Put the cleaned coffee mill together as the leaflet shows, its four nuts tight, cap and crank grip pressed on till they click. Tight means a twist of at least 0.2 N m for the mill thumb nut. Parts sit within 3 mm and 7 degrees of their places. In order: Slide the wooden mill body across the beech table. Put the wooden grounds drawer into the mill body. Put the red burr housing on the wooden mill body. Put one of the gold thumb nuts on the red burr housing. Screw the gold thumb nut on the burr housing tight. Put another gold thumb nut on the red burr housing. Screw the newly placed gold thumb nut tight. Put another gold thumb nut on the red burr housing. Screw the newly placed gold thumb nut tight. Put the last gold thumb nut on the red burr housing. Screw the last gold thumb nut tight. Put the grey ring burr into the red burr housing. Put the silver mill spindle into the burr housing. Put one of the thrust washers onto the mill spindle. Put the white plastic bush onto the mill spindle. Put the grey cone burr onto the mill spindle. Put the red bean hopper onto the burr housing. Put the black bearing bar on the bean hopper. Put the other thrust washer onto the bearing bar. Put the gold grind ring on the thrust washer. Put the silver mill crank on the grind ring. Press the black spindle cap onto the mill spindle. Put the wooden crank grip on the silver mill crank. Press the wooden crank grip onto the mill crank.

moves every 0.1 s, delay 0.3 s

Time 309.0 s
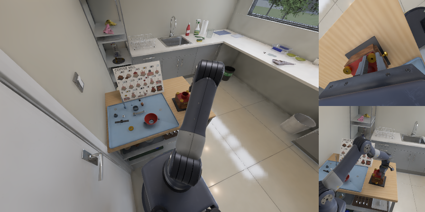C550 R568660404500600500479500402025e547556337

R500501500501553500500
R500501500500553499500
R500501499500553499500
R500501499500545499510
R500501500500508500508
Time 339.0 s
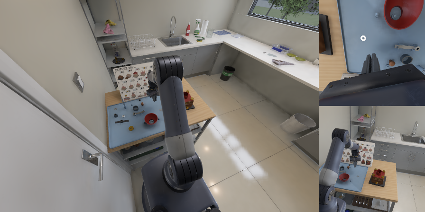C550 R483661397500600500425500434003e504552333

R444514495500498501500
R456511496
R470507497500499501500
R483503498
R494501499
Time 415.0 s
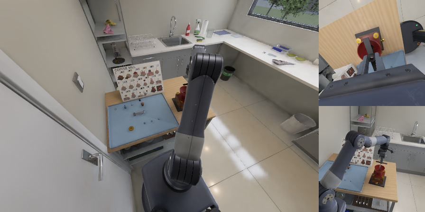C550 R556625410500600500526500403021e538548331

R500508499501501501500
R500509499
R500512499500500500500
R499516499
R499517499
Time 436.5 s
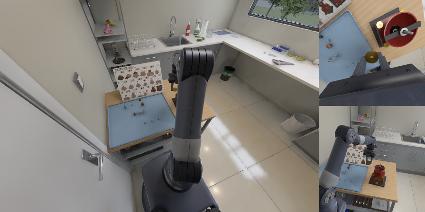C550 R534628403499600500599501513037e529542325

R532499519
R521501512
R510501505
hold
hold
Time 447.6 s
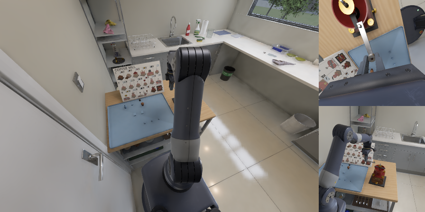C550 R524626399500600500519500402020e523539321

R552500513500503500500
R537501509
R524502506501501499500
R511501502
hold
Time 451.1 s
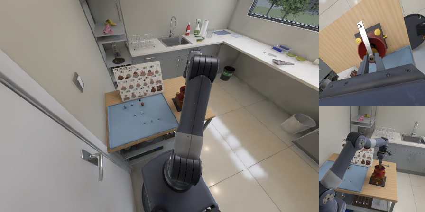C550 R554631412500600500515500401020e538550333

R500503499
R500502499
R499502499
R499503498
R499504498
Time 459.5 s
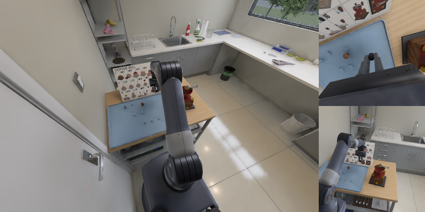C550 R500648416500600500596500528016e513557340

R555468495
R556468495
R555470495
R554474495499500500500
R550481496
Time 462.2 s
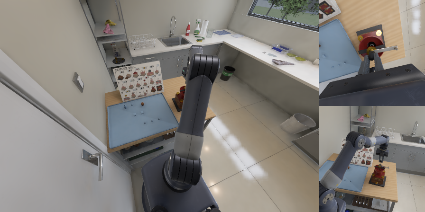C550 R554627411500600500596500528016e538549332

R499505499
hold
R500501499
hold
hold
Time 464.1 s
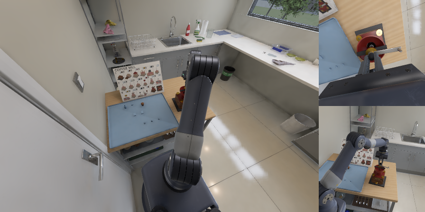C550 R554632411500600501596500528016e538550333

hold
hold
hold
hold
R499500499500500500514
hold
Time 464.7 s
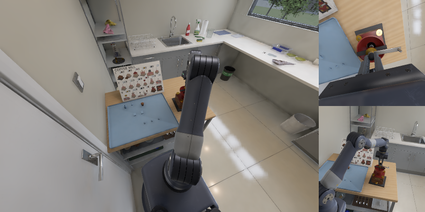C550 R554632411500600500596500528016e538550333

hold
hold
R501494499
R500482499
R491476498
R473478497
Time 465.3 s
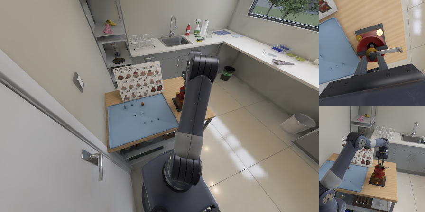C550 R554632411500600500596500528030e538550333

R457489497500500500514
R447505496
R446518496
R446526496
R449528496501500500500
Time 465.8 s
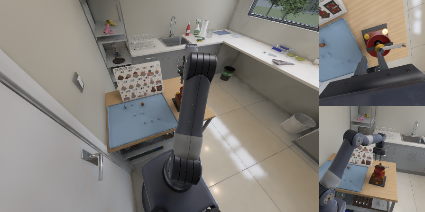C550 R541623410500600500596500528040e530546329

R449529495
R448529495
R448529496
R449529496
R448529496
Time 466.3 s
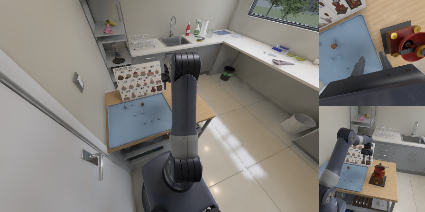C550 R511639408501600500596500528044e517548332

R448529495
R449529495
R450528496
R453526496
R462521496
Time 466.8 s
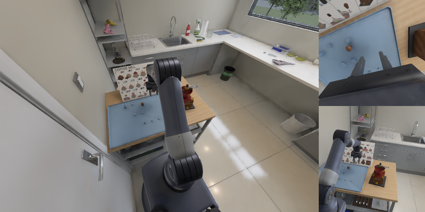C550 R486653406501600500596500528044e506555336

R474515497
R485509498
R494503499
hold
hold
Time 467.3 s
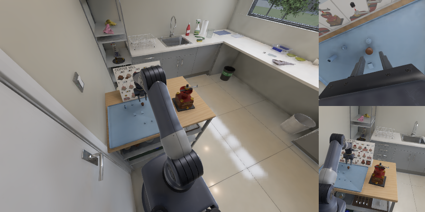C550 R462667404500600500596500528044e492565339

hold
hold
R502498500
hold
hold
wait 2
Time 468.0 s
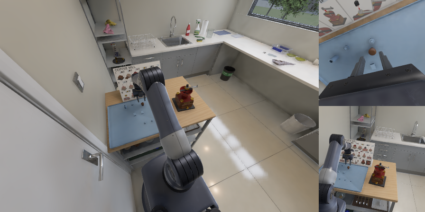C550 R462667404500600500596500528044e492566339

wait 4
R501509499
R502519499
R501522499
R501520499
R501516499
R501511499
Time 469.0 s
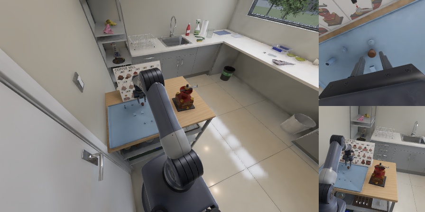C550 R462674404500600500596500528044e492569341

R501505499
R501501500
hold
R501499499501500500471
R500499499
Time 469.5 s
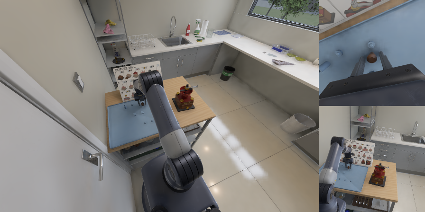C550 R462679404500600500596500528044e491572343

hold
hold
hold
hold
hold
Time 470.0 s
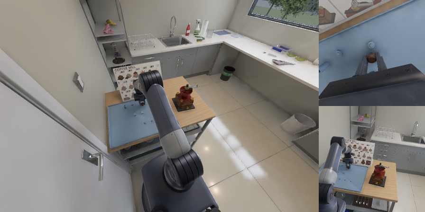C550 R462679404500600501596500528026e491572343

hold
R506488500500502500500
R514475501500504500500
R529466503500507500500
R543463504500511500500
R550463505500512500500
R553464505500512500500
R554465505499513500500
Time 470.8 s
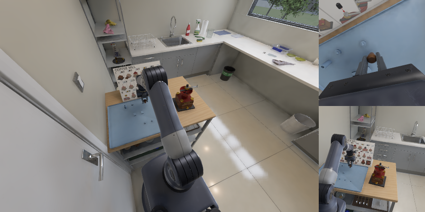C550 R474666406500600501599500517026e499562339

R554464506500513500500
R555463506500513499500
R555464504500513499500
R554464504500513500500
R554464505500512500500
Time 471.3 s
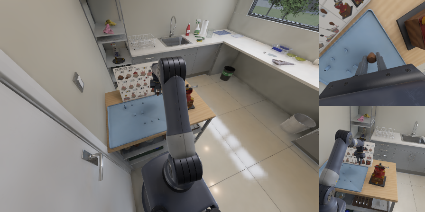C550 R502647409500600501600500493026e515551335

R554464505500512499500
R553465505500513499500
R554466505500513500500
R556469505500513500500
R558481505500513499500
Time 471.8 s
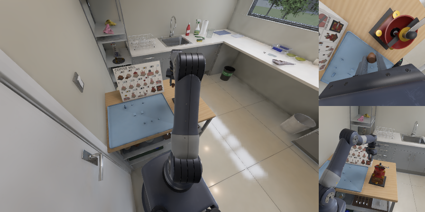C550 R532627412500600501595500469026e528547331

R562493505500513499500
R560505505500512500500
R553510504500510500500
R538510503501507499500
R525508501501505499500
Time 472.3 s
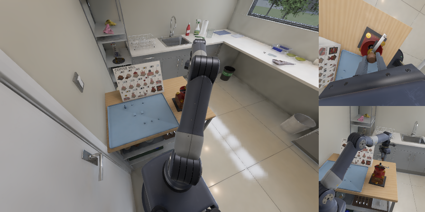C550 R564619416500600500585500447026e542553335

R511504500
R503500499500501500500
R499499499
hold
hold
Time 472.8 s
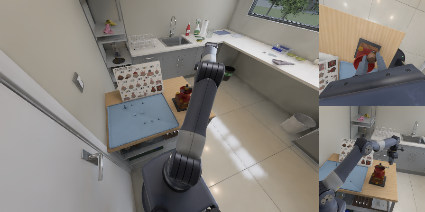C550 R576623417501600501580500440026e548558338

hold
R499499499
R498499499
hold
hold
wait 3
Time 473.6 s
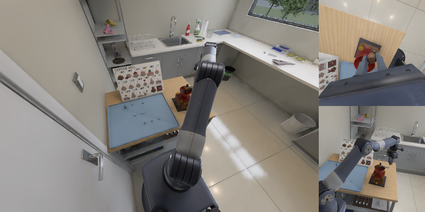C550 R576623417501600501580500440026e548558338

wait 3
R497506495
R495511491
R496510493
R499507497
R500507499
R500505499
R500504499
R499504498
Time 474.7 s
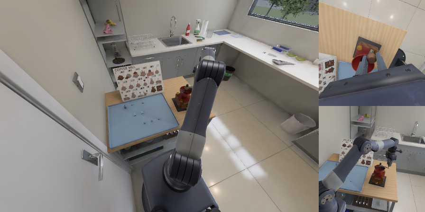C550 R574628415501600501580500440026e547556336

R500503498
R500502498
hold
R500500499
hold
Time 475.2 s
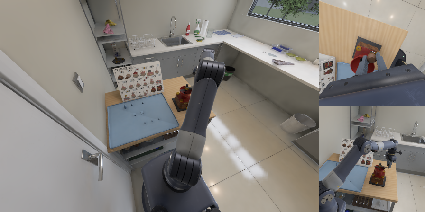C550 R574630415501600501580500440026e548557336

hold
R500499499500500500536
hold
hold
hold
hold
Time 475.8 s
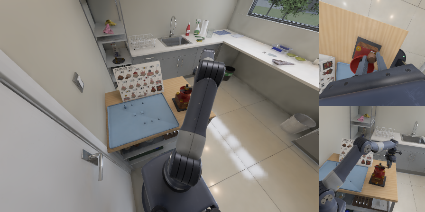C550 R574631415501600501580500440036e548557336

hold
hold
hold
R499499499502500502500
R500500499505500507500
R500501499508500512500
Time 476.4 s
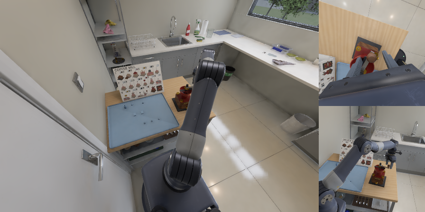C550 R574631415501600501580500440062e548557336

R500501498511500515500
R499500499514500518500
R499501499516500522500
R498503499519500527500
R497502500521500530500
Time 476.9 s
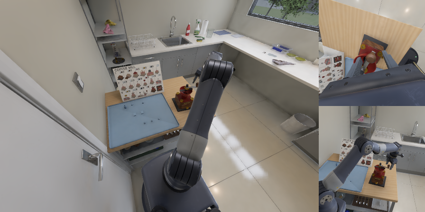C550 R574631415478596518577528442062e553554331

R497501501522500531500
R497500502523501531500
R497499502522501530500
R497499501521500529500
R497498501518500525500
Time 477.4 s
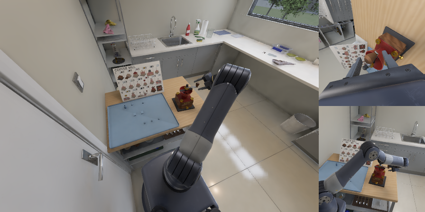C550 R573632416434558549545582464062e568559328

R497498500515501520500
R497498499512501517500
R498498499510500514500
R499498499507500509463
R498499500503500504500
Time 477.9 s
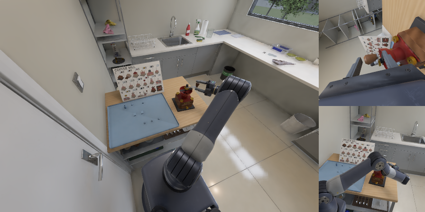C550 R572632416421508560505600493062e577574332

hold
hold
hold
hold
hold
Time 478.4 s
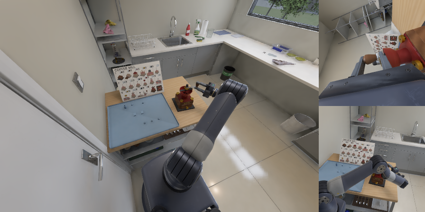C550 R572631417420497561496600499038e578578333

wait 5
R499498499500500500510
R499497499500500500505
hold
R500498499
hold
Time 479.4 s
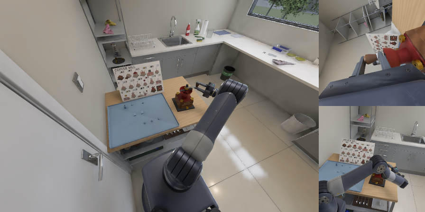C550 R572631417421497561496600499044e578577333

hold
hold
hold
hold
hold
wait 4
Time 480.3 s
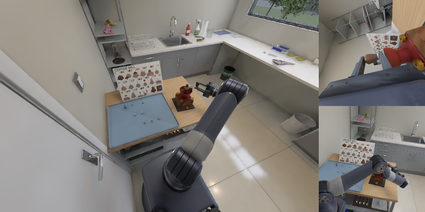C550 R572631417420497561496600499042e578577333

R499497499
R499496500
R499496500500498500500
R499498501500496500500
R498499503500494500500
R498500504501493500500
R498500503501494500500
R498499502500495500500
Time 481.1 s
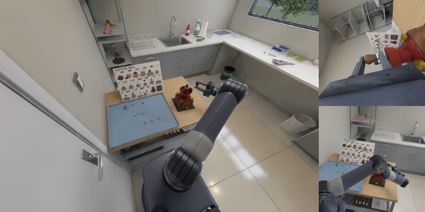C550 R572629417418497557496600499042e578579334

hold
hold
hold
hold
hold
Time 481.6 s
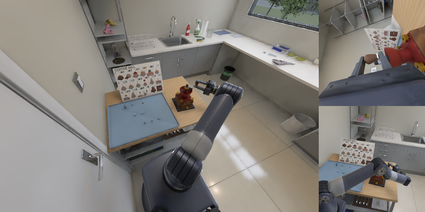C550 R571629419413497550496600499042e579584336

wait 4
R499500498500501500500
R500500498500502500500
R500499498
R500499499500501500500
R499499499
hold
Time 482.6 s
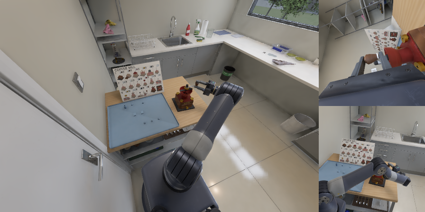C550 R571630419414497551496600499042e579583336

hold
hold
R500499499500500500518
hold
R499499499
hold
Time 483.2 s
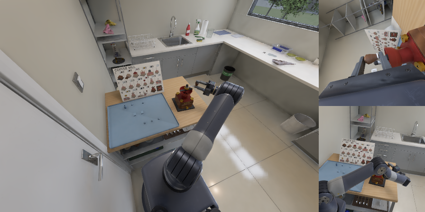C550 R571630419415497552496600499046e579582336

hold
hold
R505499496
R516499489
R526495483
R531488480
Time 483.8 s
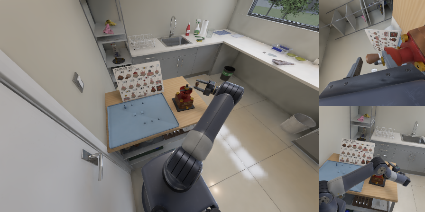C550 R572630418415497552496600499060e579582335

R527484482
R519484486
R510488492
R504494497
R500498499
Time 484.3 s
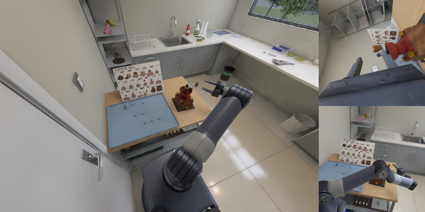C550 R586624410415497552496600499060e585581329

hold
hold
R493506503
R486514507
R482517510
R480515512
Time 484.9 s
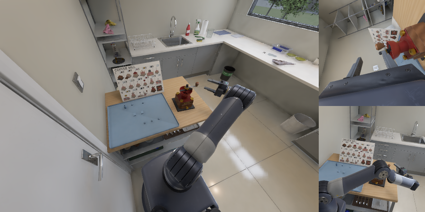C550 R586624409415497552496600499060e585582329

R477511513
R477507513500500499500
R480502510
R485500508500500500465
R491499504
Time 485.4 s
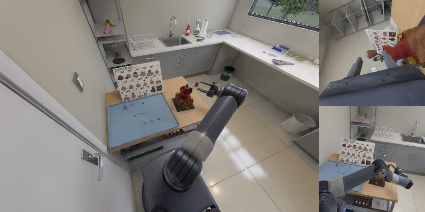C550 R575631416415497552496600499060e581584334

R496499501
hold
hold
hold
hold
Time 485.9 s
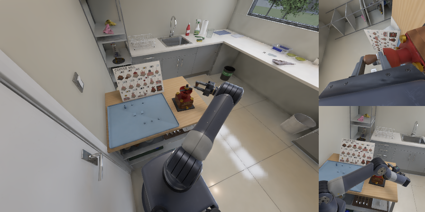C550 R571631419415497552496600499038e579583336

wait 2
R500499497501503500500
R501499495501506500500
R501499494500507499500
R501499494500507499500
R501499494500507500500
R501499494500507500500
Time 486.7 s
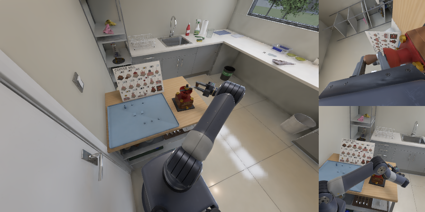C550 R572631417419497558496600500037e578579334

R501499494500507500500
R500499494500507500500
R500499496
R499499498500501500510
R499498499500500500505
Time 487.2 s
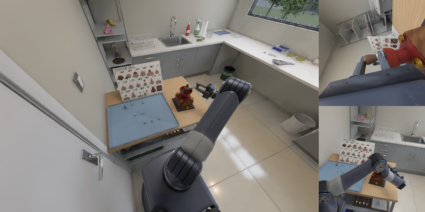C550 R572631414428497569496600500037e577572331

R499497499
hold
hold
hold
hold
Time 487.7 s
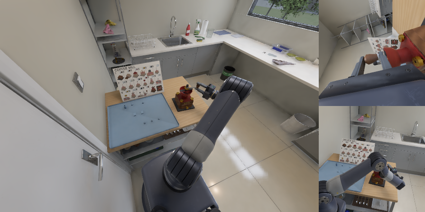C550 R572631414429497570496600500042e577571330

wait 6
R500500499
R500501498500500500483
R500501499
R499500500
hold
hold
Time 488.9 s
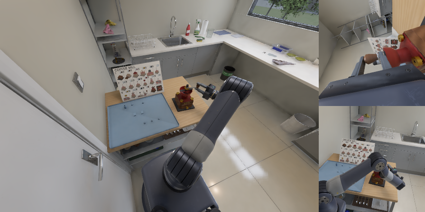C550 R573631414428497570496600500038e577571330

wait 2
R498499499
hold
R498499499
R498499499500500500510
R498498499500500500505
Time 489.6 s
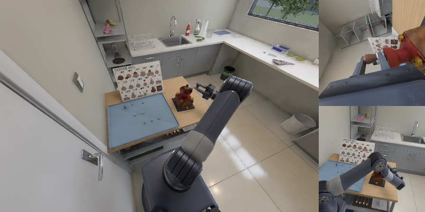C550 R572631414428497570496600500037e577571330

R499497499
hold
hold
hold
hold
